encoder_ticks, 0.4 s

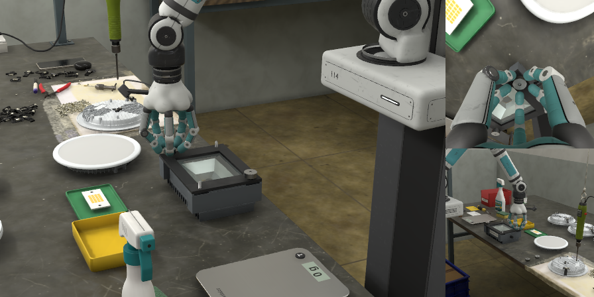R joints 22 32 115 0 33 163, 500 -178 93, 0 0 -100, -100 9 0, 34, tips 0 -25 146, 24 -7 146, 15 20 147, -15 20 146, -23 -8 146. Torso joints 677. Camera 1080 1187 716, -42 -82 -39, -89 46 0
2299,2413,3353,2047,2427,3903,34,0,-25,146,24,-7,146,15,20,147,-15,20,146,-23,-8,146,677

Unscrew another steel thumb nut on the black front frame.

2300,2419,3353,2047,2420,3902,34,0,-25,146,23,-8,147,15,20,147,-15,20,146,-23,-8,146,677
